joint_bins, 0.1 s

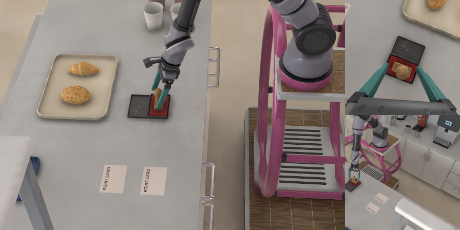R joints 84 36 0 129 -37 -6 -150, 289 -599 58, 9 -32 -94, -96 -28 0, 80. Camera 1691 -384 1484, -68 -8 -73, -8 100 -3

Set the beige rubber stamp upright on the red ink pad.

131 125 131 130 126 131 128 255
